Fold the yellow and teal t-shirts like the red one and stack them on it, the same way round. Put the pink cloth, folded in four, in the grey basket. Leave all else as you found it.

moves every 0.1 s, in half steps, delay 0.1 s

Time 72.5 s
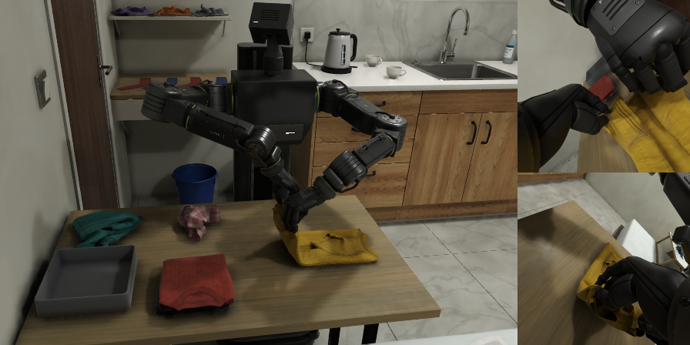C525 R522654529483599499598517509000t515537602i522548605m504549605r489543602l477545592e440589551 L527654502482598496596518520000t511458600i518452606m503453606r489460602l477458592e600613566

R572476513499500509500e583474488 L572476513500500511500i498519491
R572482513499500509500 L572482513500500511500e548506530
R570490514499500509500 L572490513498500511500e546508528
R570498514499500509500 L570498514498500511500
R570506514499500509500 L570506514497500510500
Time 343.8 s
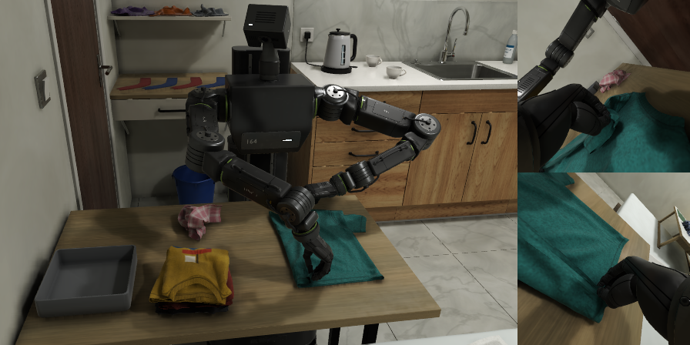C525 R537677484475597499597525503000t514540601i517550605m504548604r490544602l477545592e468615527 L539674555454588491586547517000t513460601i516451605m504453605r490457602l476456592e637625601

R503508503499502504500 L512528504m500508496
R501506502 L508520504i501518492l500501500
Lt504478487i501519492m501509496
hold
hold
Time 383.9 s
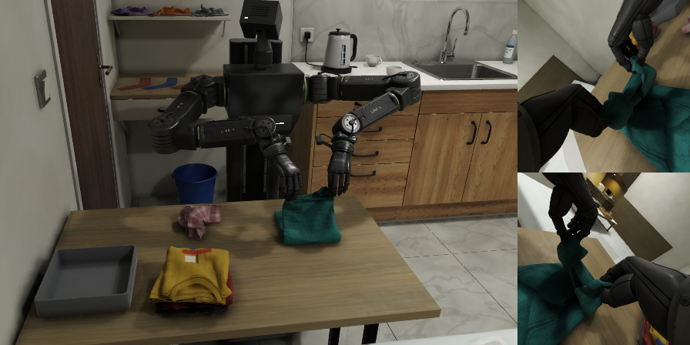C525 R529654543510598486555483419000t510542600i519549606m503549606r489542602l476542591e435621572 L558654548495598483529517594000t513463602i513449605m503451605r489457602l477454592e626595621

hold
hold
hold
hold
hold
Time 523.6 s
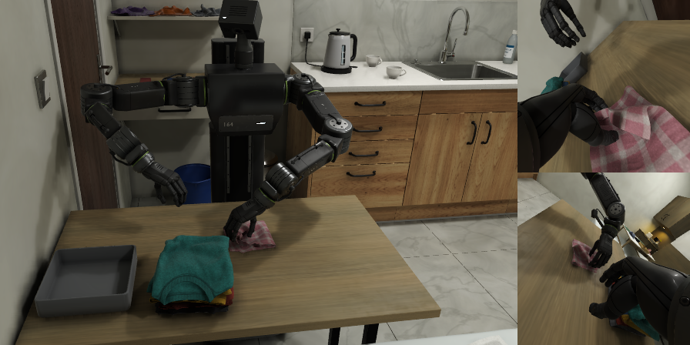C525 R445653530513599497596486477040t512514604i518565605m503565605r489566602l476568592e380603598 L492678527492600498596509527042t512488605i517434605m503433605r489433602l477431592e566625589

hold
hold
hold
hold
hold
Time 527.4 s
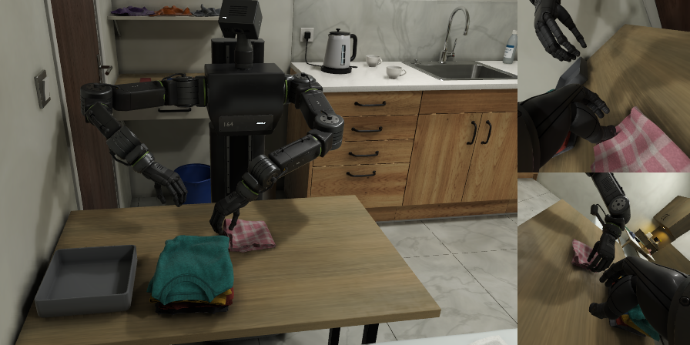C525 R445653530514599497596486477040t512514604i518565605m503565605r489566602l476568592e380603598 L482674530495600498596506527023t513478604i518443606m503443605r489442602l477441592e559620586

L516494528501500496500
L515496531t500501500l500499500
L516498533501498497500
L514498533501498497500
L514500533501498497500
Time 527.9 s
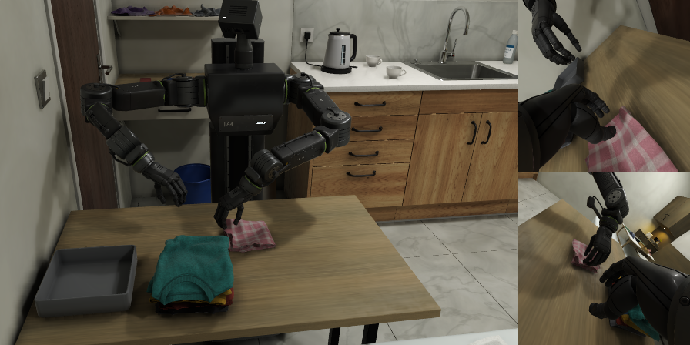C525 R445653530514599497596486477040t512514604i518565605m503565605r489566602l476568592e380603598 L484673535497600499596503528024t512479604i518442606m503442605r489441602l477440592e565618587

L514500533501498497500
L513502531501498497500e521488505
L511502526501500497500
L508504518501500497500
L506506513501500497500
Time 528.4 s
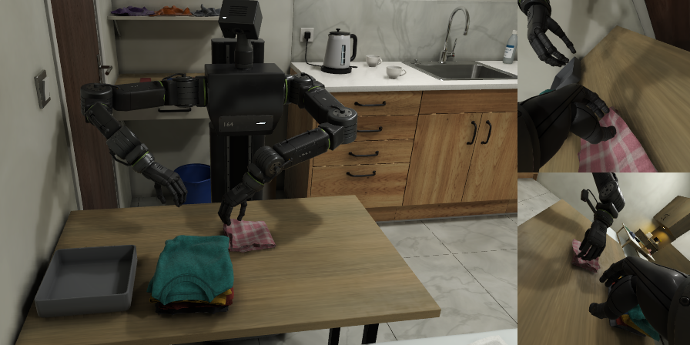C525 R445653530514599497596486477040t512514604i518565605m503565605r489566602l476568592e380603598 L487673541499600499596501529025t512479604i518442606m503442605r489441602l477440592e570616588

L505510507
L504516505
L503522503
L503524501
L501524502
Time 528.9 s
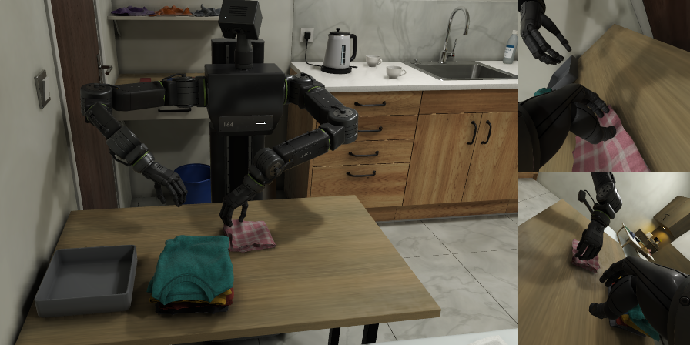C525 R445653530513599497596486477040t512514604i518565605m503565605r489566602l476568592e380603598 L488676542500600500596500529025t512479604i518442606m503442605r489441602l477440592e570617589

L501522504
L501516504
L501510504
L501506502
hold
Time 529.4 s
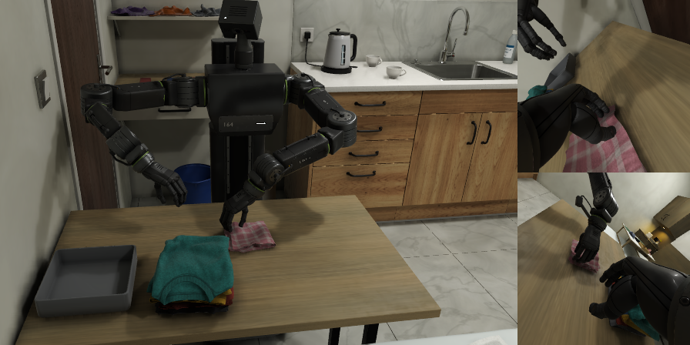C525 R445653530513599497596486477040t512514604i518565605m503565605r489566602l476568592e380603598 L488680542500600500596500529025t512479604i518442606m503442605r489441602l477440592e570619589

hold
hold
L503494503
L503486503i500499500
L503474503
L505462502499500503500t500501500m500499500r500499500l500499500
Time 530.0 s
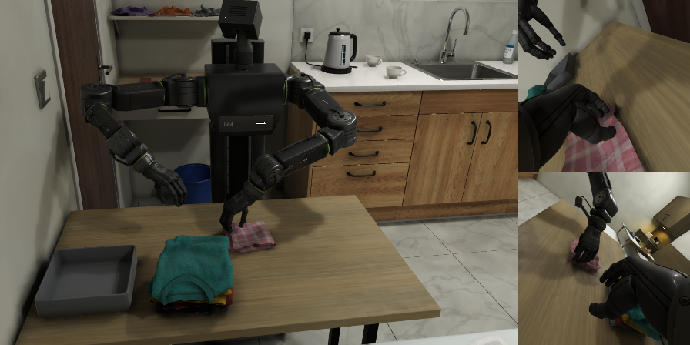C525 R445653530514599497596486477040t512514604i518565605m503565605r489566602l476568592e380603598 L488680542500600500596500529025t512479604i518442606m503442605r489441602l477440592e570619589

L514452504498498505500
L525444506498494507500m500499500l500499500e536470511
L546442510498492507500t500501500
L566442513498490507500i500499499m500499500r500499500l500499500
L579448515498490507500i500499499
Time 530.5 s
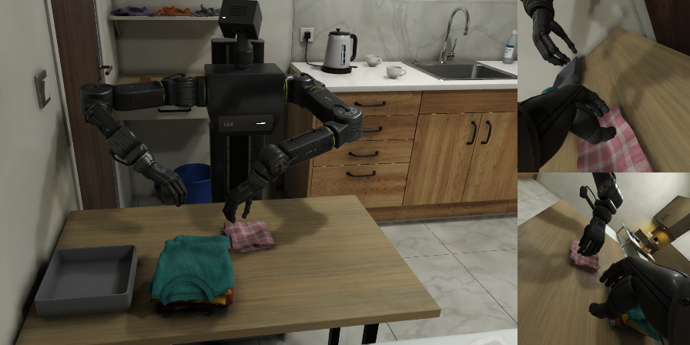C525 R445653530514599497596486477040t512514604i518565605m503565605r489566602l476568592e380603598 L491671542497600499595503531026t512480604i518441606m503441605r489441602l477439592e575615590

L586454517498488507500i500499500
L586462517498488505500
L584466517498486505500t500501500e570484548
L585470519499486503500e569482552
L585472519499486503500e563484552
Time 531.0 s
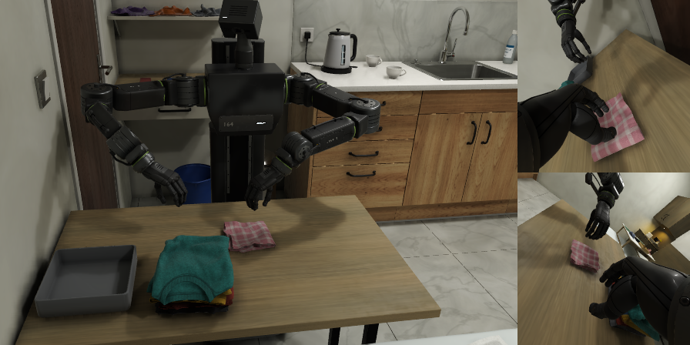C525 R445653530514599497596486477040t512514604i518565605m503565605r489566602l476568592e380603598 L506662545493600497592508539028t512481604i518440605m503440605r489440602l477438592e590611598

L587474518499486503500e562488557
L589474518499484504500l500499500e558488558
L589478520499484504500
L592480521499486503500
L593482523499486503500
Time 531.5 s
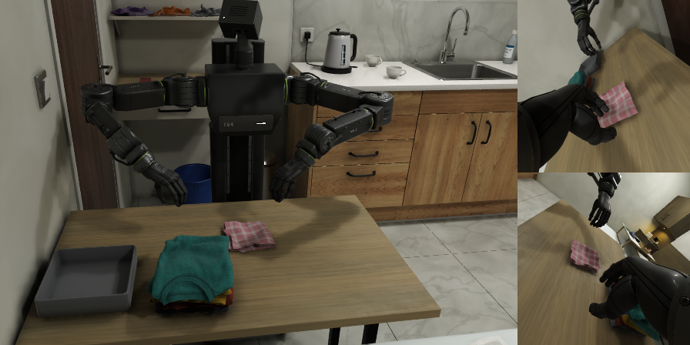C525 R445653530514599497596486477040t512514604i518565605m503565605r489566602l476568592e380603598 L523657548491599495587510548028t512481604i518440605m503440605r489440602l477438592e603608610

L595484522499486503500i500499500m500499500r500499500
L591488523499486503500
L586490521499486503500
L574494519499488503500
L563496516
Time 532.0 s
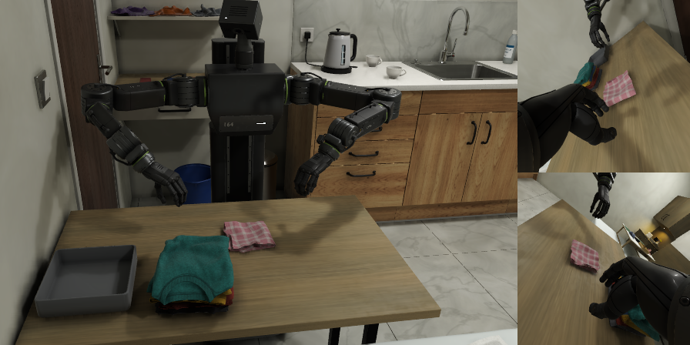C525 R445653530514599497596486477040t512514604i518565605m503565605r489566602l476568592e380603598 L541655552490599493582513556029t512481604i518439605m503439605r489439602l477437592e612608624

L546498511500494500500
L532498508500496500500
hold
L508498504
hold
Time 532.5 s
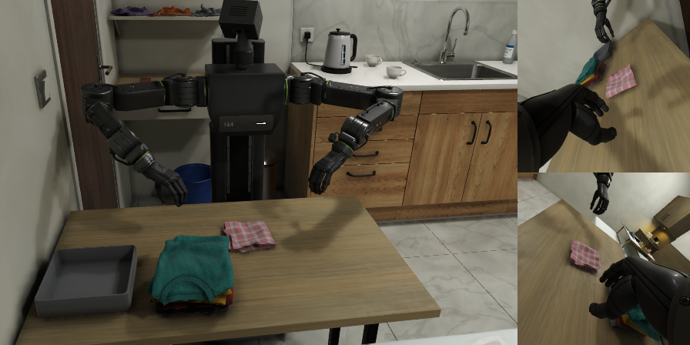C525 R445653530513599497596486477040t512514604i518565605m503565605r489566602l476568592e380603598 L550654554489599492579514559029t512481604i518439605m503439605r489439602l477437592e616609631

hold
R505500502500498500500 L503498503500498500500
R512500504
R523500505501494502500 L508496506500496500500
R536502506499492504500l501499500 L512496509498492501500
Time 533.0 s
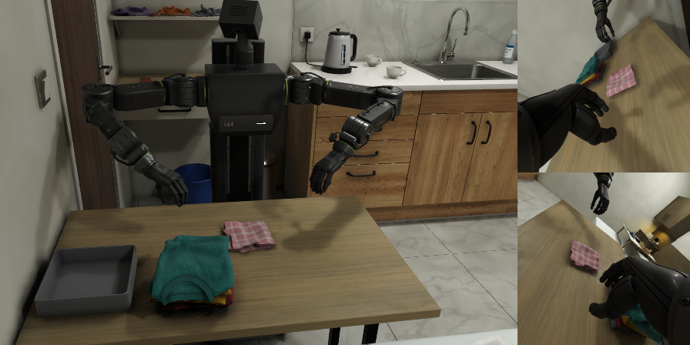C525 R446653530513599497597486478040t512514604i518565605m503565605r489566602l476568592e380603597 L551654554489599492579514560029t512481604i518439605m503439605r489439602l477437592e616609631

R552504509500488506500 L517494511498490501500
R565508511500486506500t500501500r500499500 L519492512498486501500
R578510511501484508500m500499500 L524490513500484500500
R585514513501482508500m501500500 L526490514500482500500
R589516513501482508500t501505500i500497500m500499500e556490449 L527490516501482502500e512488530
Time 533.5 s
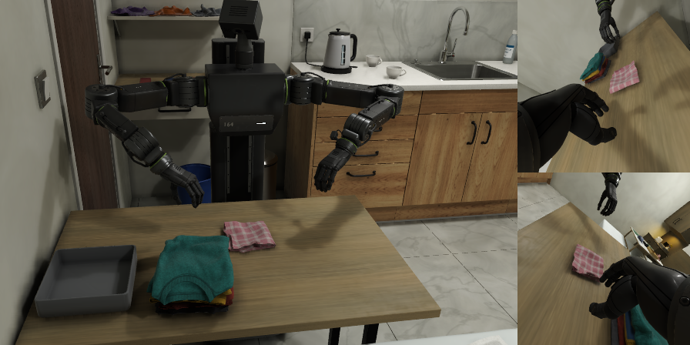C525 R457654531509600498599491486039t512514604i518565605m503565605r489565602l477567592e385603592 L554653556490599490574514566029t512481604i518439605m503439605r489439602l477437592e618608635

R591518513501482508500t500500501i500500501l500499500 L527490516499480503500
R591520513501482508500t500504500i500498500m500498500 L527490516498480501500
R591522513501482508500t500498500i500499500m500499500r500499500 L526490514498480501500
R589524511499480509500t500499500i500499500 L524492515500482500500
R589524511499480509500l500499500 L522492514500482500500
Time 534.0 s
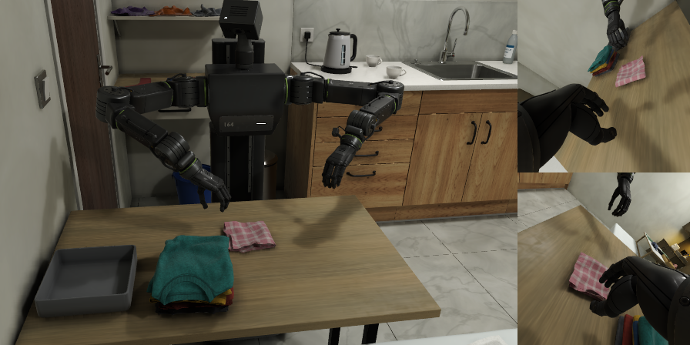C525 R475659533503600500600497499035t513516604i518563605m503564605r489565602l477566592e396601582 L560651558490599488564515575029t512481604i518439605m503439605r489439602l477437592e620607642

R591524511499482509500e582504455 L519492512498482501500
R591526511498484507500m500499500r500499500e583504458 L519492512498484501500
R595530511498484507500t500501500e590506460 L518492511498484501500
R595532511498486507500i500499500e590508467 L517494511498486501500
R594536509498486507500e595512469 L514494510498486501500
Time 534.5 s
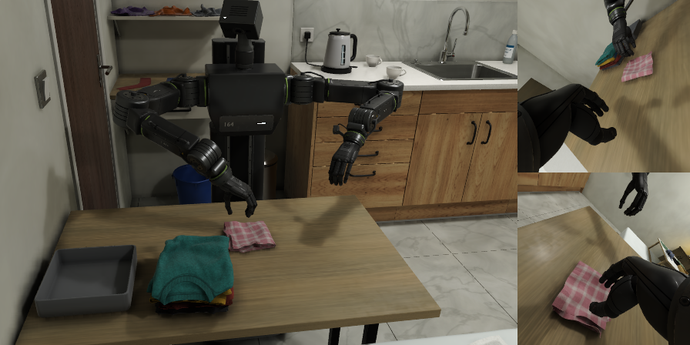C525 R493664535497600500599503511036t513515605i518563606m503563605r489564602l477565592e411602573 L564650560491599487555516582029t512481604i518439605m503439605r489439602l477437592e621606647

R590538509498486507500t500501500r500499500l500499500 L514494510498486501500
R579540508498486507500 L514494510498486501500
R565542509498488505500 L515496512500486500500
R547540507498490505500 L515498512500488500500
R532536506 L512498511500490500500
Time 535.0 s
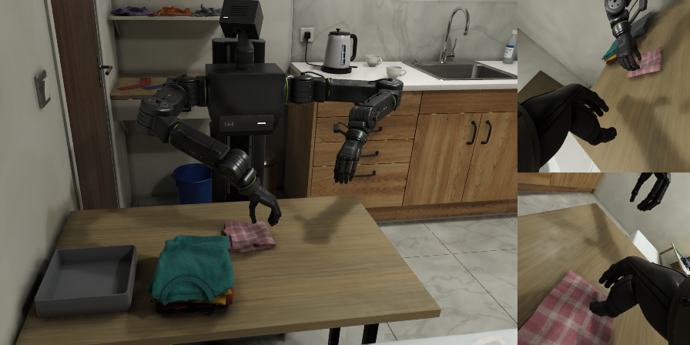C525 R509672536492600499598508520034t513516605i518562606m503563605r489563602l477565592e429606568 L567649562492599485547517587029t512481604i518439605m503439605r489439602l477437592e621607651

R518528504499496503500 L512498509
R510522503499498503500 L509498507500496500500
hold
L501498504
hold
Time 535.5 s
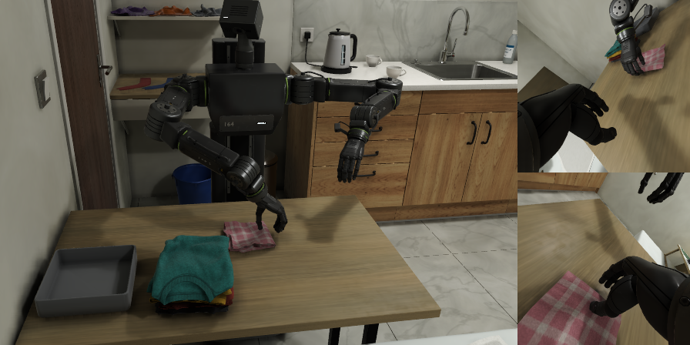C525 R512677536490600498597510522034t513516605i518562606m503563605r489563602l477564592e435609568 L570649563493599485543517588029t512481604i518439605m503439605r489439602l477437592e622607654

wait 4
R494498502 L496498501
hold
hold
L496498501
hold
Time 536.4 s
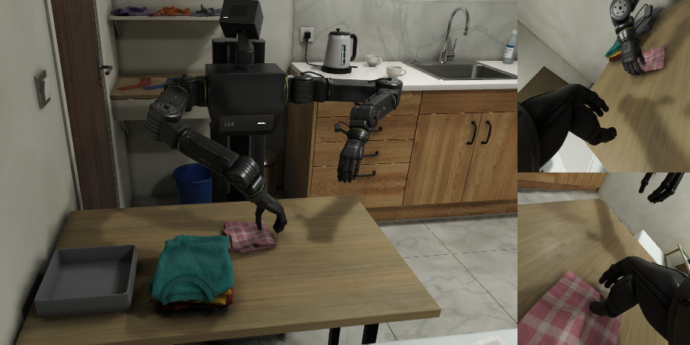C525 R512677536490600498597510522034t513516605i518562606m503563605r489563602l477564592e434609568 L569649563493599485543517588029t512481604i518439605m503439605r489439602l477437592e622607654

hold
R499500503
hold
R499502503
R499504503
R498506501
R498508501
R498510501
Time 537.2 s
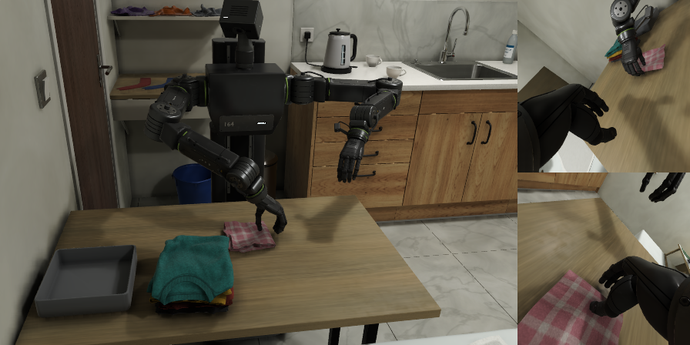C525 R512678536490600498597510522034t513516605i518562606m503563605r489563602l477564592e434610568 L569649563493599485543517588029t512481604i518439605m503439605r489439602l477437592e622607654

R497510503
R497510503
R496508501
R498508501
R498506501
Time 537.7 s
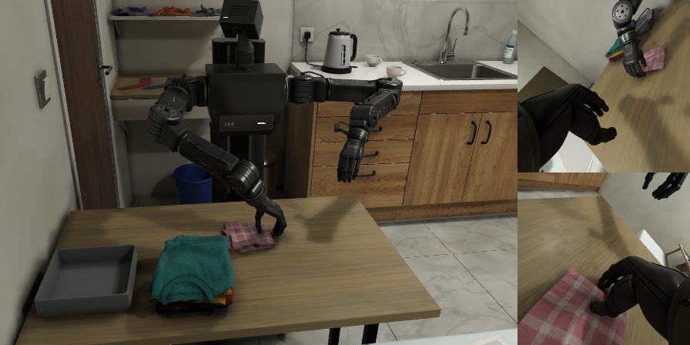C525 R512680537490600498597510522034t513516605i518562606m503563605r489563602l477564592e435611568 L569649563493599485543517588029t512481604i518439605m503439605r489439602l477437592e622607654

hold
R499502503t500502500i500498500m500498500r500498500l500498500
R496502501t500505499i500496499m500499500r500494500l500494500
Rt501510498i500493499m500498500r500494500l500494500
R494502500499500503500t501517496i500489498m500496499r500495500l500495500
R494500500t501517496i500490498m500495499r500497500l500497500
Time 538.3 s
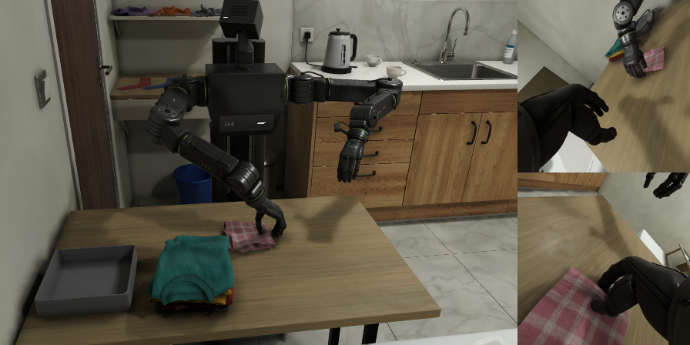C525 R512681536490600498597510522027t513521604i518559605m503561605r489558602l477560592e435612568 L569649563493599485543517588029t512481604i518439605m503439605r489439602l477437592e622607654

R494500500t501517494i500490497m500493498r500497500l500497500
R494498500499500503500t501510497r500496500l500496500
R494498500499500504500t500504499i500496499m500496500r500496500l500496500
R492498501r500496500l500496500
R494498502499500504500m500498500r500497500l500497500
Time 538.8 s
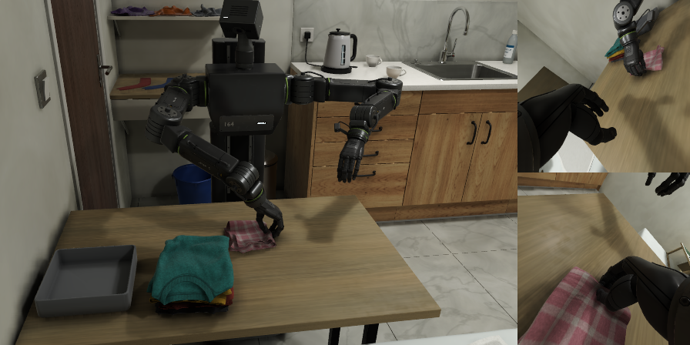C525 R511681536489599497597512522002t514537600i518549603m503554603r489553603l477554592e435611568 L569649563493599485543517588029t512481604i518439605m503439605r489439602l477437592e622607654

R494498502498500505500t500505499i499494499m500497500r500497500l500497500
R494498502498500505500
R494498500498500507500t501509497i499492498m500496500r500498499l500498500e512490498
R494500500498500507500t501511495i500490497m500495499r500497499l500498500e511486500
R494500500499500509500t502514493i500488496m500495498l500498500
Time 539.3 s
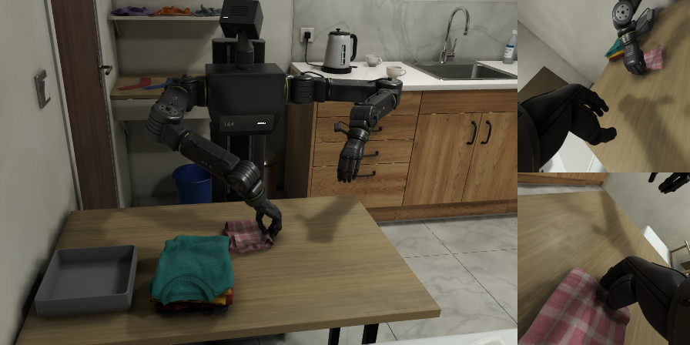C525 R510681536485599496596515522000t513537601i517549604m503551604r489549603l477550592e435610567 L569649563493599485543517588029t512481604i518439605m503439605r489439602l477437592e622607654

R494500500497500510500t502516492i500486495m500494498r500497500l500498500
R494500500497500510500i499487495l500498500
R494500500496500508500t502514493r500498500
Rt501512495i499489496l500498500
R496500501499500503500t501511496i500490497m501496499
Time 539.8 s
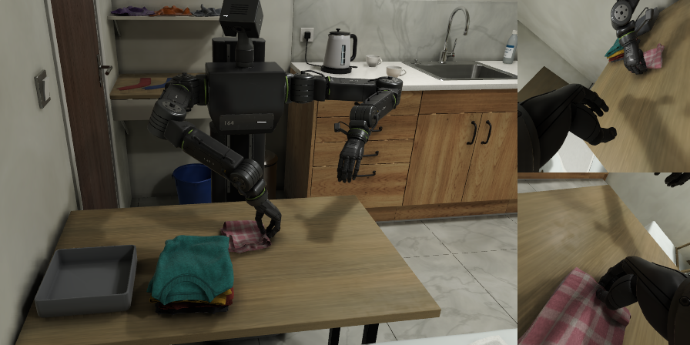C525 R509681536479598495595522522000t513537601i517549605m503549604r489546602l477547592e438607567 L569649563493599485543517588029t512481604i518439605m503439605r489439602l477437592e622606654

Rt502513495i500488496r500499500
R499500503t503521489i499484493m501493497
Rt503523487i498482492m500492496r500498500l500499500
Rm500491496
hold
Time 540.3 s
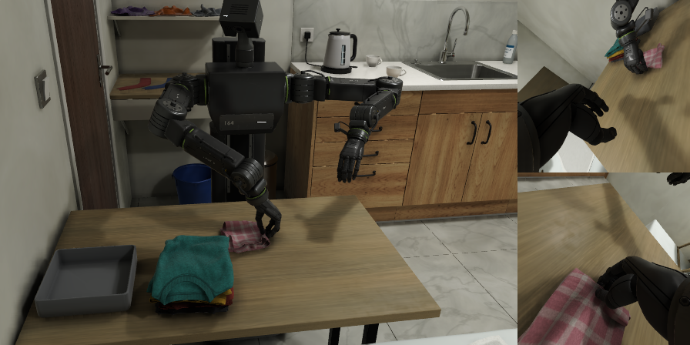C525 R509681536478597494595523522000t515537602i522548605m504549605r489544602l476545592e438607567 L569649563493599485543517588029t512481604i518439605m503439605r489439602l477437592e622606654

Ri493484493l500499500
Ri492486494r500499500
Rt504521488i492487494
Rt504521488r500499500
Ri497484492
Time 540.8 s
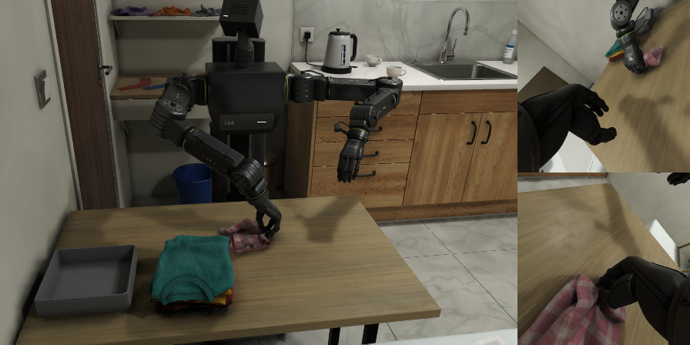C525 R509681536478597495595523522000t509540601i517546605m503549605r489543602l476544592e438607567 L569649563493599485543517588029t512481604i518439605m503439605r489439602l477437592e622606654

Ri501483492m501490496
hold
Ri498483492l501499500
hold
hold
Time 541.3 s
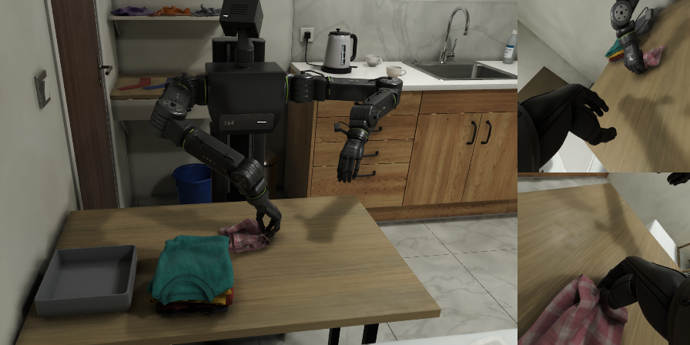C525 R509681536478597495595523522000t508540600i516547605m503550605r489542602l477544592e438607567 L569649563493599485543517588029t512481604i518439605m503439605r489439602l477437592e622606654

Rr500499500
hold
R496498501
R496494501
R496488501501500497500
R496482501501500496500
R494474502502500493500
R492468501502500493500
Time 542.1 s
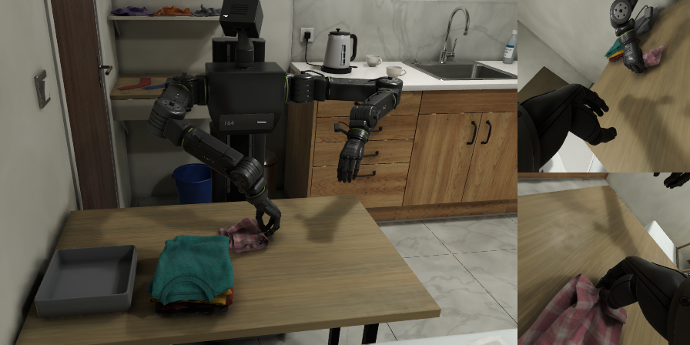C525 R509679536479598495595522522000t509540601i517546605m503550606r489542602l477543592e437607567 L569649563493599485543517588029t512481604i518439605m503439605r489439602l477437592e622606654

R490462501502500493500
R490460501501500491500
R487456500503502490500
R485456499503502490500
R483456500503502490500
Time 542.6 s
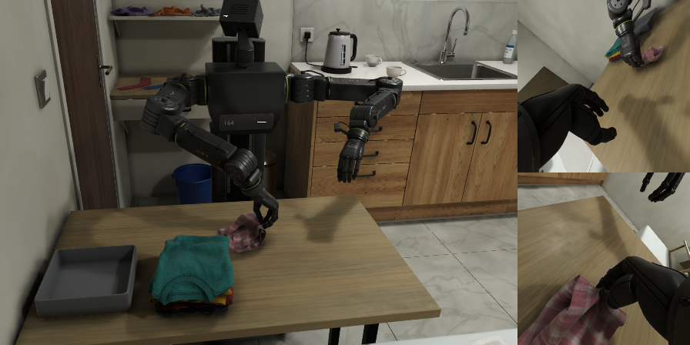C525 R507672536484599496596516522000t509540601i517546605m503550606r489542602l477543592e433604568 L569649563492599485543517588029t512481604i518439605m503439605r489439602l477437592e622606654

R481456500502502489500e472486504
R481458500502504489500
R478458499502504489500
R478458497503504490500
R477460500503504490500
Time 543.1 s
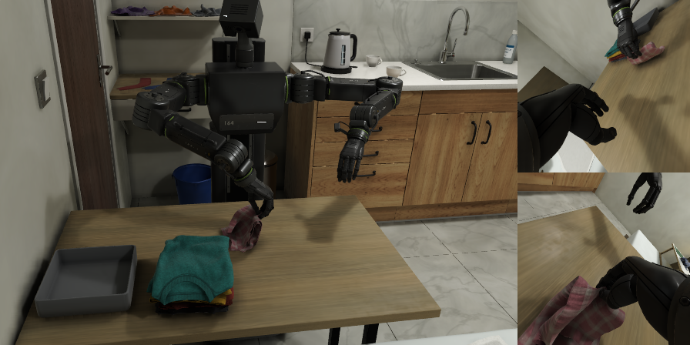C525 R504664535491600498598509520000t509540601i517546605m503550606r489542602l477543592e426602569 L569649563492599485543517588029t512481604i518439605m503439605r489439602l477437592e622606654

R475462500501504491500
R475462500501506491500
R472462499501506491500
R472462499501508491500
R470462500502508493500
